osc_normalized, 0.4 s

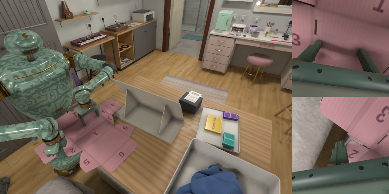R 572 -197 25, 0 -1 -100, -69 73 -1, 0. L 484 48 15, 0 0 -100, -4 -100 0, 93. Base. Camera 1172 -287 727, -47 63 -62, 81 58 -2

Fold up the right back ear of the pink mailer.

[0.004, 0.092, 0.185, 0.000, 0.000, 0.000, 1.00, 0.000, 0.000, 0.000, 0.000, 0.000, 0.000, -0.72, 0.000, 0.000, 0.000]
